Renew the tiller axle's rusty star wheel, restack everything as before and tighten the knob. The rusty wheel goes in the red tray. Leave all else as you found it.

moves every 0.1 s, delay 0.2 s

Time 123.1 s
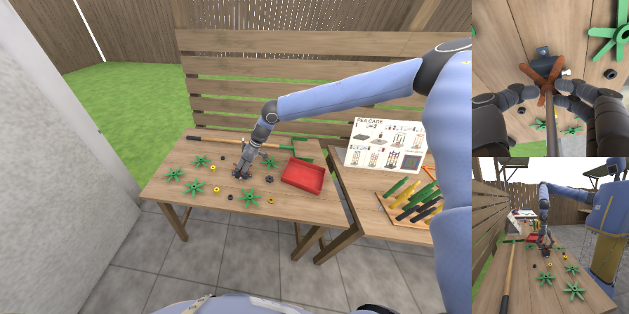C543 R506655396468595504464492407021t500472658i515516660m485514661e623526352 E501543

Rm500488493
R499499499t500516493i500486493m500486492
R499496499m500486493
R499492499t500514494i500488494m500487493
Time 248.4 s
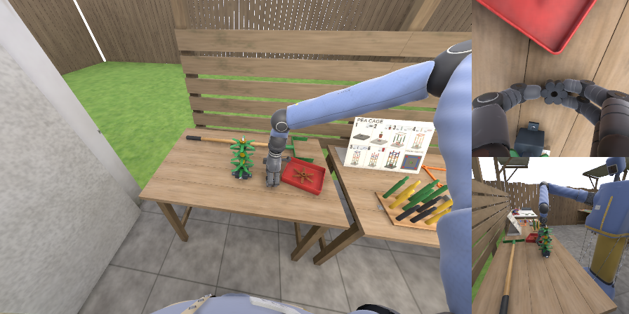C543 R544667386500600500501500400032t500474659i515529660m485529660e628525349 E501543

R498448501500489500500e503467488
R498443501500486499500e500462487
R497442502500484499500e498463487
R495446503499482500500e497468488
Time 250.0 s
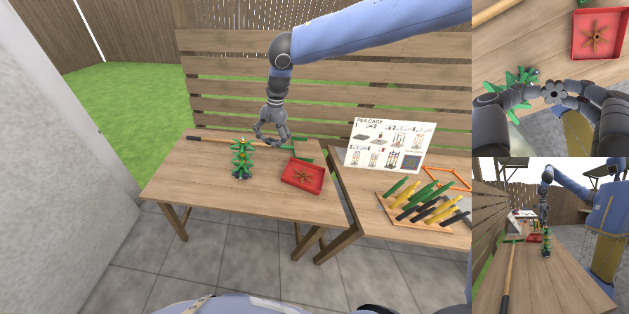C543 R535608392500600500583500445032t500474659i515529660m485529660e621485336 E501543

R485488502500481500500
R485488501500481500500
R484488501500480500500
R484489500500480500500
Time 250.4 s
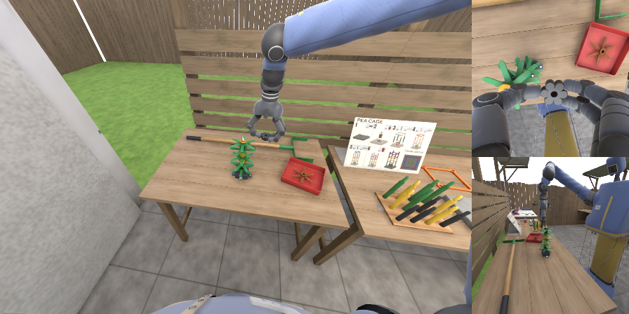C543 R529603393500600500596500470032t500474659i515529660m485529660e615480336 E501543

R484490500500481500500e486491500
R484491500500481501500e486491500
R484491500500481501500
R485491500500481500500
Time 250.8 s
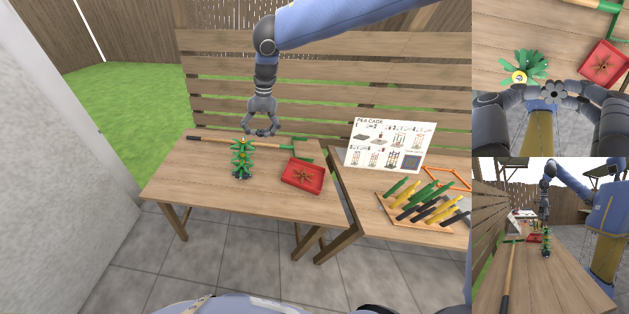C543 R523599394501600500600499499032t500474659i515529660m485529660e609476336 E501543

R485493500500481500500
R485494500500480500500
R485496500500480500500
R486497500500481501500
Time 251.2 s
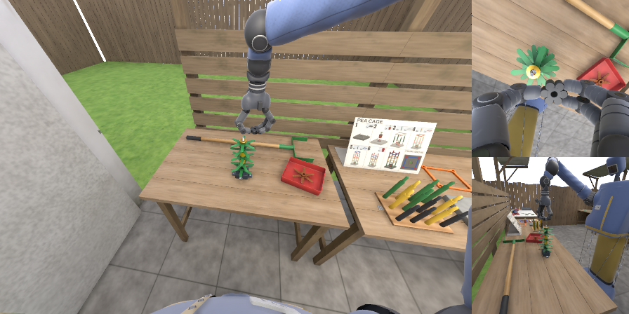C543 R517596394500600500596500528032t500474659i515529660m485529660e603472336 E501543

R487498500501481501500
R488499500501481500500
R488500500500481500500
R490502501500481500500e487497502
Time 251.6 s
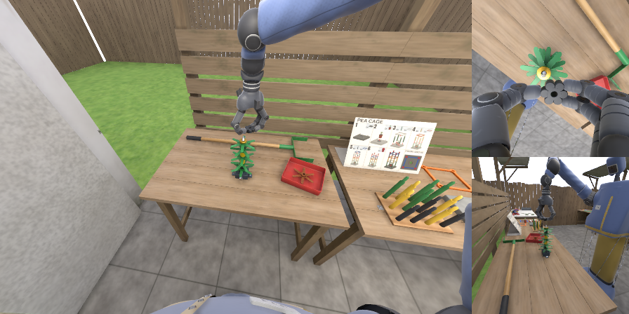C543 R512596395500600500584500554032t500474659i515529660m485529660e598470337 E501543

R492504501500480500500
R493505500500480500500
R495505500500482500500
R497505500500484501500
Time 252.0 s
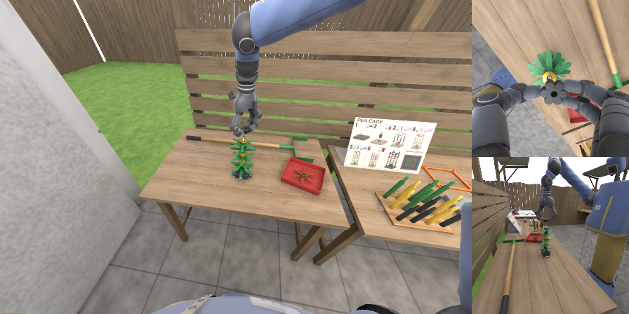C543 R508597395500600500565500576032t500474659i515529660m485529660e593468337 E501543

R497504499500487501500
R498505498501493500500
R498505499501497500500
R499503499
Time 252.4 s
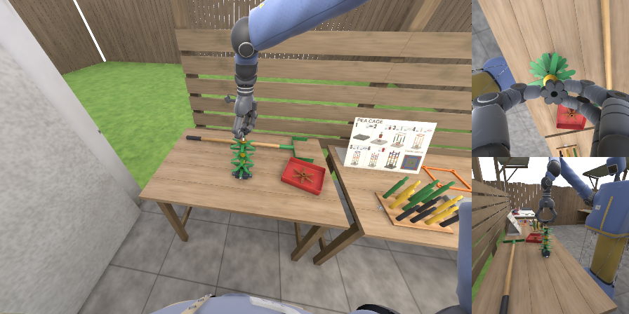C543 R507600396500600500548500588032t500474659i515529660m485529660e591468338 E501543

hold
hold
hold
hold
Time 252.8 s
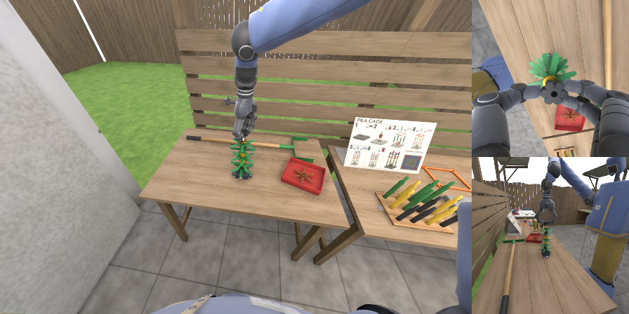C543 R507601395500600500546500589032t500474659i515529660m485529660e591469338 E501543

R498500497500499499500
R497501496500497499500
R497502496
R498504497500499500500
R499505498500499500500
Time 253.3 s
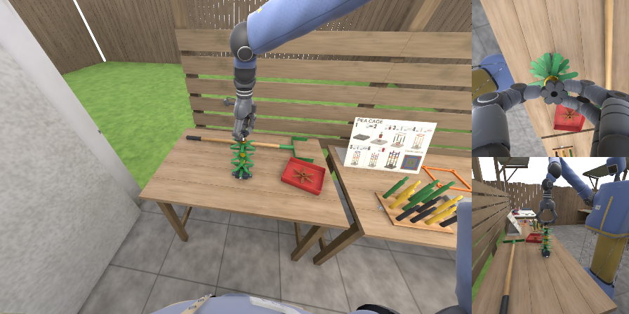C543 R506602395500600500543499590032t500474659i515529660m485529660e590468338 E501543

R499505499
R499504499
R499504499
R499503499
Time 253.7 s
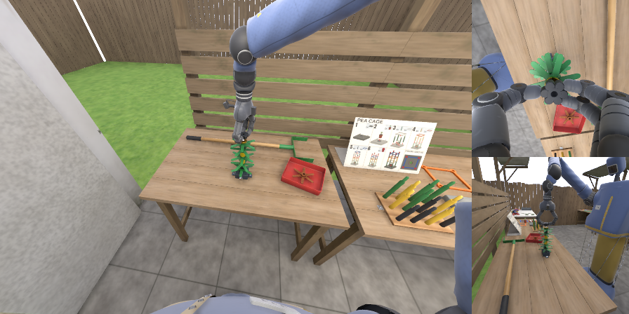C543 R506605394500600500542500591032t500474659i515529660m485529660e590470339 E501543

hold
hold
hold
R498499499499503500500
R498499499499508500500
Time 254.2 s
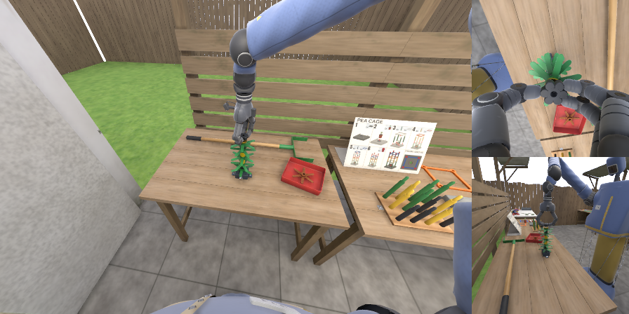C543 R506606394500600501542499591032t500474659i515529660m485529660e590470340 E501543

R498499499500521500500
R497499500500534500500e504510507
R497499500500540500500
R497499500500541499500
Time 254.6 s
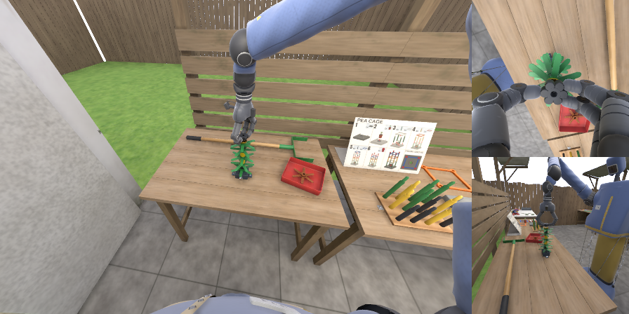C543 R506606395500600500555500583032t500474659i515529660m485529660e591472341 E501543

R498499500500541500500
R498499501500541500500
R498499501500541500500e506515507
R498499501500541500500
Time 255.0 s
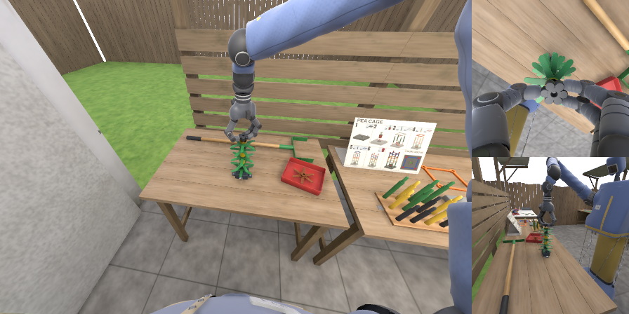C543 R506606395500600500592500538032t500474659i515529660m485529660e593477343 E501543

R498499500500541500500
R499500500500541499500
R499500501500541499500e505513507
R499499500500541500500
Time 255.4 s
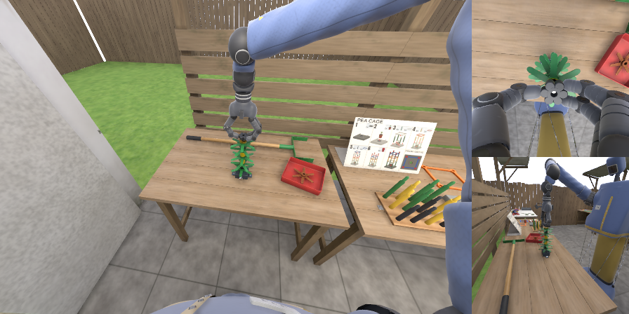C543 R505606396500600500598500479032t500474659i515529660m485529660e596482346 E501543

R500499500500541500500
R500500500500541500500e506513505
R500500499501540499500
R500499499501540499500
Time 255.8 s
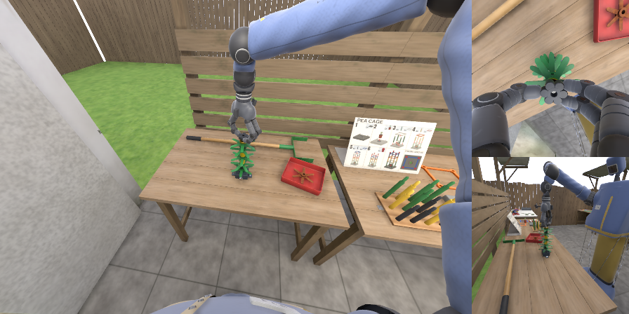C543 R506606397500600499568500427032t500474659i515529660m485529660e598488348 E501543

R500500499500541500500e501501500
R500500499500541500500e499495497
R500499498500540499500
R500499498500541499500
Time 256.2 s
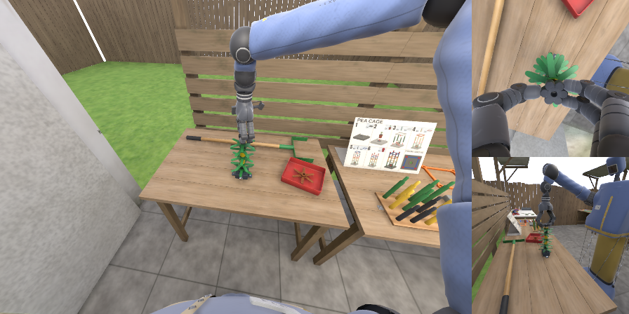C543 R506606397500600500522500402032t500474659i515529660m485529660e600490349 E501543

R500500498501541500500e503499499
R500500497501541500500e499493497
R500499497500541499500
R500500497500541499500
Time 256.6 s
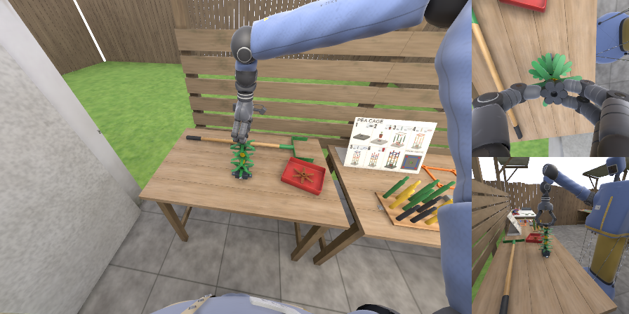C543 R507606397499600500456499410032t500474659i515529660m485529660e601490348 E501543

R500500497500541500500e503506502
R499499497500540500500e498494497
R499499497500541499500
R499500497500541499500e502507503
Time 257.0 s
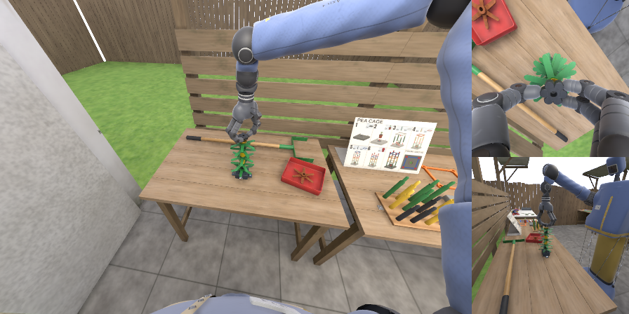C543 R508606396499600500413499451032t500474659i515529660m485529660e602491348 E501543

R498500497500541500500e501503502
R498500497500541500500e497494498
R498500497500541499500
R498499497500541499500e501508504
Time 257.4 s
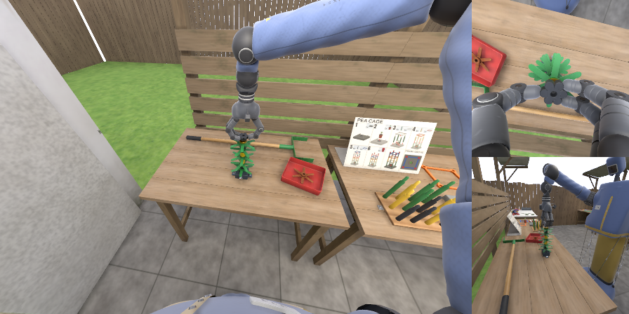C543 R508606396499600500400499502032t500474659i515529660m485528660e602490348 E501543

R497500497500540499500
R497500497500541499500t500512494i500493498m500492497e497497500
R497500497500541500500t500504498i500497499m500497499e496494498
R497500498500539499500t500499500i500501500m500501500
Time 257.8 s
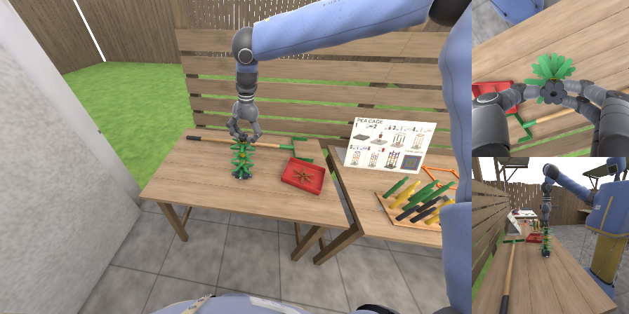C543 R508606395500600500424500564032t500474659i515529660m485528660e602491349 E501543

R497500500500532500500t500498500i500502500m500502500
R496500502500522500500t500497500i500503500m500503500
R497500502500512500500t500496500i500504500m500504500e499503502
Rt500493501i500505502m500505501
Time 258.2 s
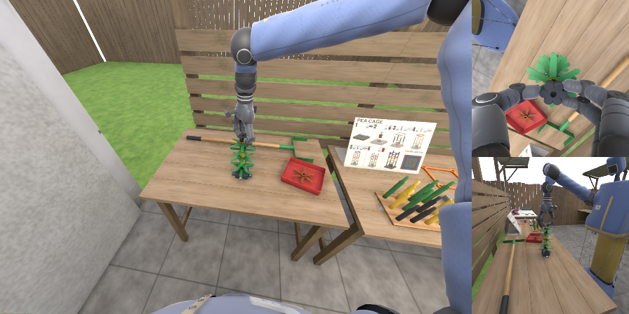C543 R507606395500600500469500595036t500471659i515530660m485530660e602491349 E501543

Rt500493500
R500498499t500494500i500502501
Rt500498500
hold
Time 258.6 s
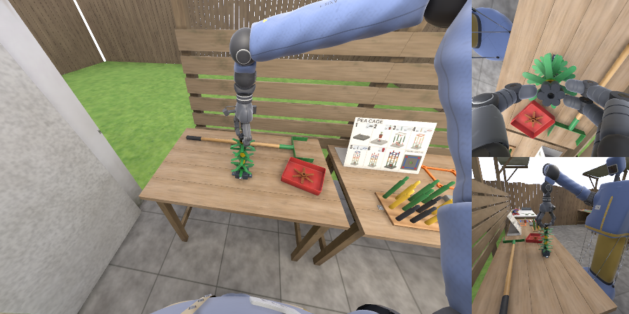C543 R506607395500600500479500598047t500465660i515535661m485535661e601491349 E501543

Rt500501500
R500498499t500501500
hold
hold
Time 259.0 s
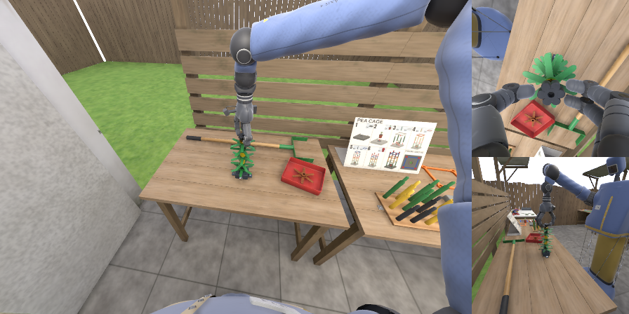C543 R507606395500600500479500598050t500463660i515535661m485535661e601491349 E501543

hold
R499499499500480500500t500497504i500504505m500503505
R499499499500460500500
R499499499500451500500i500503504e495489496
R499499499500449500500
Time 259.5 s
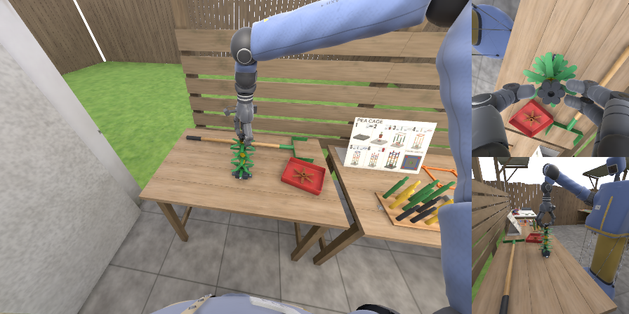C543 R507606395500600500469500595051t500462661i515536662m485536662e601490349 E501543

R499498499500449500500e494487495
R499498499500449500500
R500499499500450500500e494487494
R499499499500450501500
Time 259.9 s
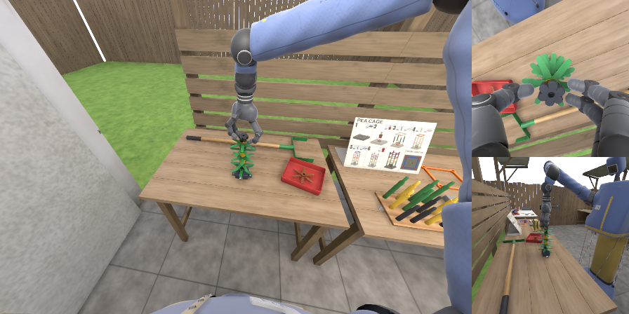C543 R507607395500600500413500549056t500460664i515539666m485538666e599485347 E501543

R499498500500450501500e494488494
R499499500500450500500t500500501
R499498500500449500500e491487495
R499499499500449500500
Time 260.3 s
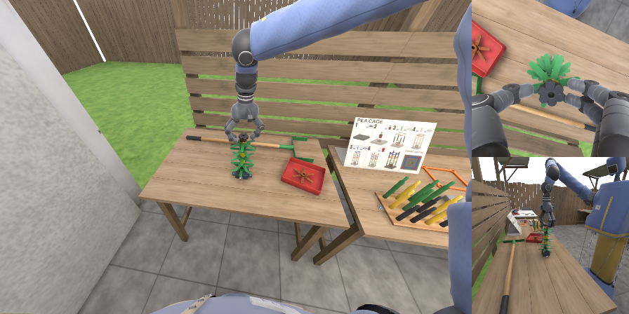C543 R507606395499600500401499486056t500460664i515539666m485538666e596479344 E501543

R499498499500449501500e490487494
R499499499500449501500
R499498499500449500500e488487493
R498499499501450500500
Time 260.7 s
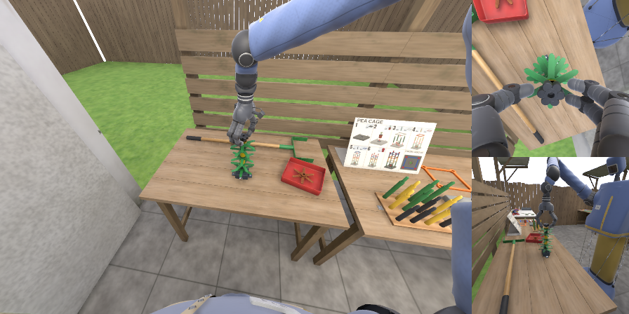C543 R507607396500600500437500422056t500460665i515539666m485538666e592473341 E501543

R498499499500449501500e486486493
R499498499500449501500
R498498499500449500500
R498498499500449500500e483487493
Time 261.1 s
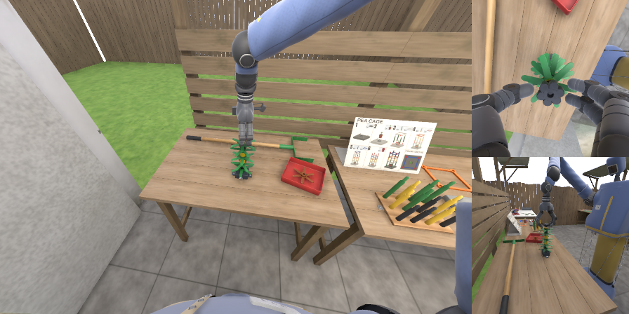C543 R507607396500600499517500401056t500460665i515539666m485538666e586466338 E501543

R499499499500449500500
R499499499500449501500e483487491
R499499498500449501500
R499498498500448501500
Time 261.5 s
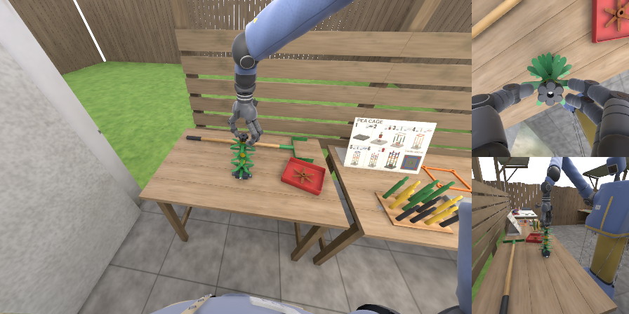C543 R507606396500600499580499439056t500460665i515539666m485538666e579460334 E501543

R499498498500447500500t500501498i500497496m500497496
R499499499500448500500t500503497i500499500m500499500e478488492
R499498499500449501500t500501499i500499499m500499499
R499498498500459501500t500503498i500499500e491496497
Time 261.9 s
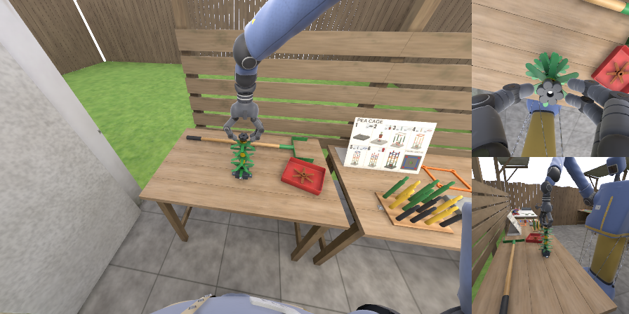C543 R507606396500600499600500502056t500460665i515539666m485538666e571454330 E501543

R500499499500471500500t500504500i500495498m500495498e503504503
R500500499500482500500t500501498i500495495m500496495e509508507
R499499500500488500500t500509497i500489496m500489496e509507507
R498498499i500491497m500491497e509507507
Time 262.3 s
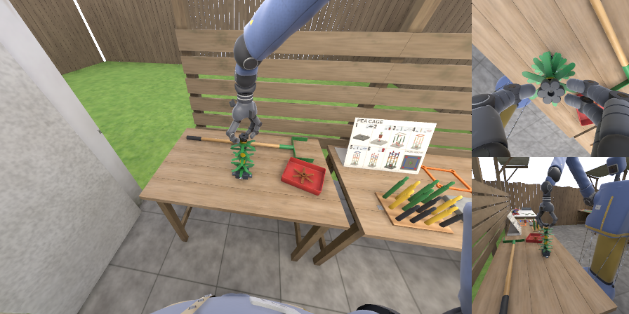C543 R507606396500600499575500566050t500464662i515536664m485536664e567451327 E501543

R498498499501503500500t500505499i500489499m500488499e512509508
R499499499500520500500t500498501i500499499m500499499e530523518
R499499499500538500500t500503499i500497498m500498498e538532523
R500499500500549500500t500509497i500494496m500495496
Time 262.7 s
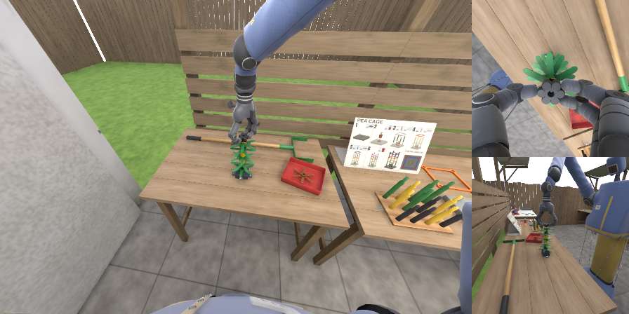C543 R507607395500600500569500573035t500468661i515526660m485526660e571454329 E501543

R499499499500552499500i500495497
R498498499500553499500t500514492i500490497m500490497
R499499499500553499500t500514492m500490498
R500498499500552499500i500489497e513517510
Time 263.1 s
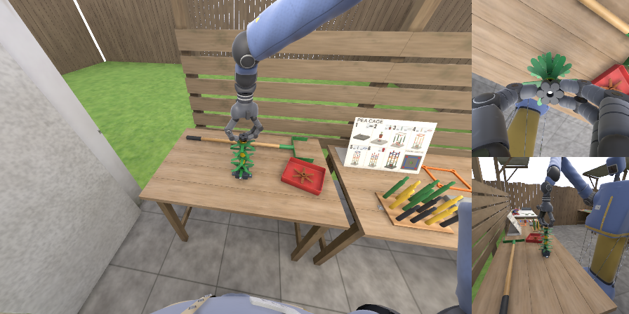C543 R507607395500600500599500517034t500468661i515524659m485525659e584464336 E501543

R500498499500552499500
R499498499500552500500e512517509
R500499500500552500500i500491497
R500499500501550500500
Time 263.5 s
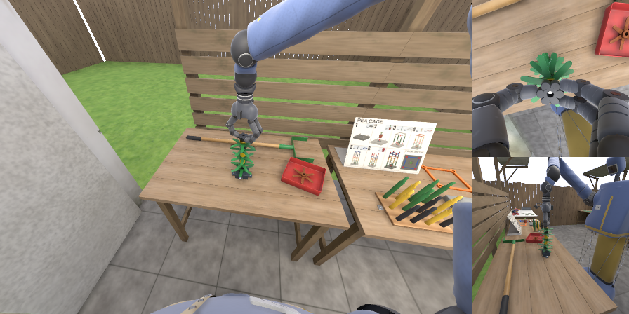C543 R507607396500600499583499444032t500468660i515523659m485524659e590471340 E501543

R500499499501549499500e510516508
R500499499500550499500
R500499499500549500500e509515507
R500499499501550500500
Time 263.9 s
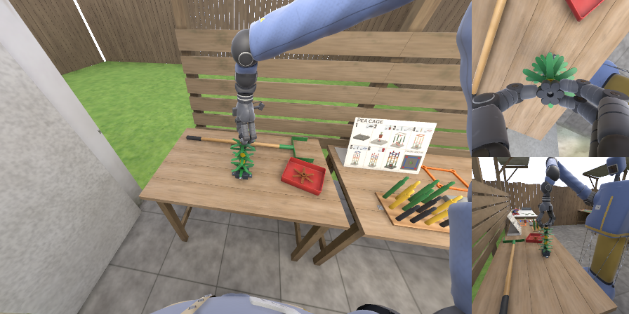C543 R507607396500600500522500403032t500468660i515523659m485524660e595478344 E501543

R500499499501550500500
R500499499500550499500e507515506
R501499499500550499500
R500499498500549499500e506513505
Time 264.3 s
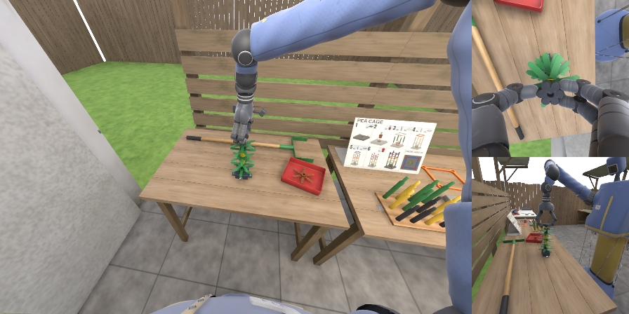C543 R507607396499600500452500413032t500469660i515523660m485524660e599484346 E501543

R500499498501550499500
R500499498501550499500
R500499498500550499500e505513506
R500499498500550499500
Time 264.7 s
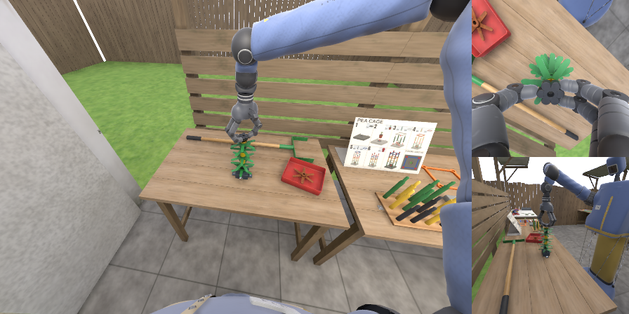C543 R507607396499600500406499467032t500469660i515523660m485524660e601489348 E501543

R500499498500550499500e503512505
R500499498500549499500
R500499498500549499500t500512494i500491497m500491497e502512505
R500499498500549499500t500506497i500496499m500496499
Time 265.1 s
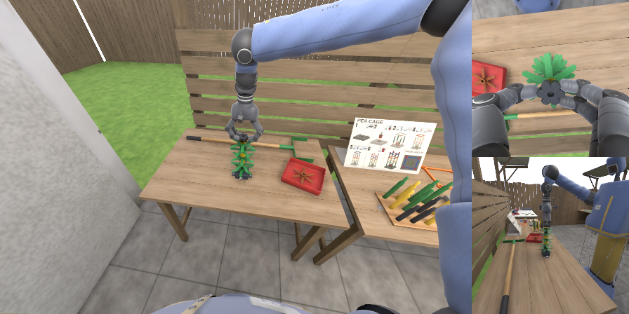C543 R507607396499600500405499531032t500469660i515523660m485524660e603495350 E501543

R499499498500549499500t500499500i500500501m500500501e501512505
R499499498500543499500t500498500i500502500m500501500e499505502
R499499498500531499500t500497500i500503500m500503500e496494499
R499499498500518500500t500496500i500504500m500504500e496490497
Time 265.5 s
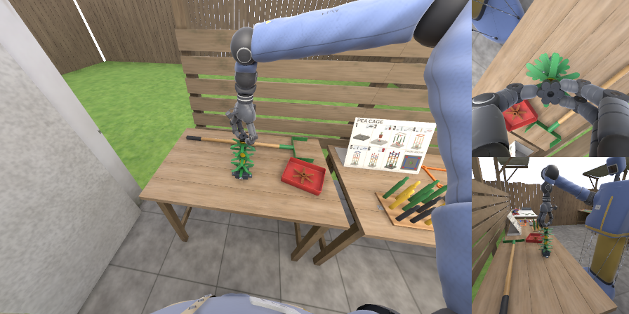C543 R507607395500600501457499590034t500468660i515524660m485525660e605499352 E501543

R499499498500508500500t500493501i500510501m500510501
Rt500497500i500511501m500509501
Ri500511501m500506501
Rt500502499i500504501
